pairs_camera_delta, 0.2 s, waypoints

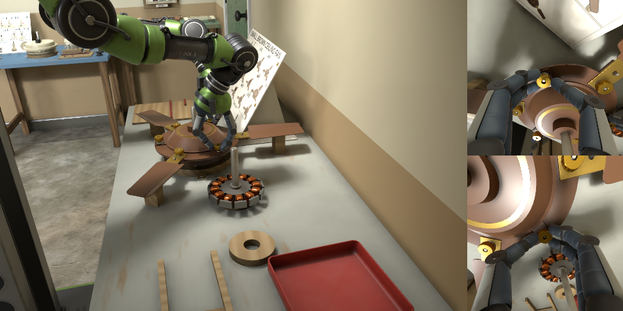R -39 -29 1042, 9 88 46, 99 -10 -1, 14, tips 0 -18 143, 12 13 146, -12 11 146. L -65 -108 1193, -1 87 49, 65 38 -66, 17, tips 0 18 143, 12 -16 145, -12 -17 146. Base. Camera 526, -4 -89 -45

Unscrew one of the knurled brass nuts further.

R: position x=-2 y=-4 z=-1 rotation rx=+0.4 ry=+19.5 rz=+10.3 grip=+2 thumb thumb_x=+0 thumb_y=+0 thumb_z=+0 index index_x=+0 index_y=+1 index_z=+0 middle middle_x=+0 middle_y=+1 middle_z=+0 | L: position x=-1 y=-5 z=-4 rotation rx=+1.3 ry=+34.3 rz=+17.1 grip=-2 thumb thumb_x=+0 thumb_y=-1 thumb_z=+0 index index_x=+0 index_y=+2 index_z=-1 middle middle_x=+0 middle_y=+1 middle_z=+0 | base forward=+0 left=+0 turn_left=+0.0
